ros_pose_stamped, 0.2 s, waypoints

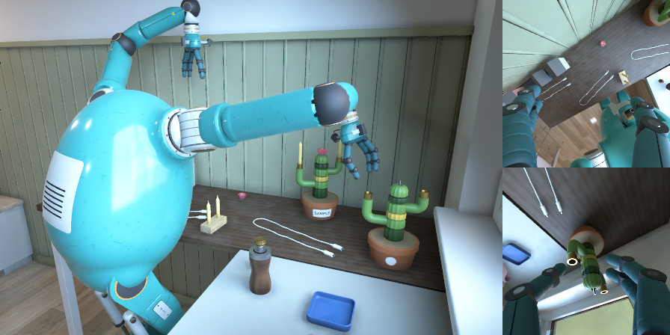R 460 -502 995, 1 -40 -92, 98 -18 9, 58, tips 0 -38 146, 12 37 147, -12 37 146. L 400 186 1256, 0 0 -100, -28 -96 0, 126, tips 0 75 145, 12 -74 147, -12 -74 147. Base. Camera -512 -925 1319, 71 64 -30, 67 -75 -1
right_pose: {position: {x: 0.4596, y: -0.5022, z: 0.9947}, orientation: {x: 0.758, y: 0.619, z: -0.124, w: 0.162}}
right_gripper: {position: 0.0582}
right_thumb: {thumb_x: 0.0000, thumb_y: -0.0384, thumb_z: 0.1456}
right_index: {index_x: 0.0115, index_y: 0.0371, index_z: 0.1467}
right_middle: {middle_x: -0.0115, middle_y: 0.0366, middle_z: 0.1462}
left_pose: {position: {x: 0.4001, y: 0.1864, z: 1.2562}, orientation: {x: -0.990, y: 0.142, z: -0.002, w: 0.001}}
left_gripper: {position: 0.1261}
left_thumb: {thumb_x: 0.0000, thumb_y: 0.0751, thumb_z: 0.1454}
left_index: {index_x: 0.0115, index_y: -0.0741, index_z: 0.1465}
left_middle: {middle_x: -0.0115, middle_y: -0.0741, middle_z: 0.1465}
base: {forward: 0.0000, left: 0.0000, turn_left: 0.000}

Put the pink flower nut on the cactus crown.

right_pose: {position: {x: 0.4240, y: -0.3440, z: 0.9505}, orientation: {x: 0.589, y: 0.794, z: -0.058, w: 0.135}}
right_gripper: {position: 0.0588}
right_index: {index_x: 0.0115, index_y: 0.0373, index_z: 0.1467}
left_pose: {position: {x: 0.4003, y: 0.1862, z: 1.2570}, orientation: {x: -0.990, y: 0.141, z: -0.003, w: 0.001}}
base: {forward: -0.0001, left: 0.0000, turn_left: 0.001}
